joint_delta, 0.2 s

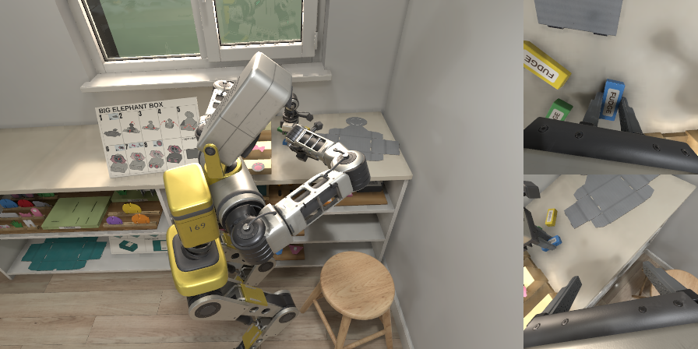R joints 105 -8 -102 94 -111 63 76, 412 185 128, 47 33 -82, 57 -82 0, 110. L joints 97 71 -113 87 -87 74 -25, 436 448 16, 0 0 -100, -64 -77 0, 29. Torso joints 284. Base. Camera -57 -677 923, 22 71 -67, 94 -34 -5

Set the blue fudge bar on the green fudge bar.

R500500500501500500501500 L514507507506500520500497
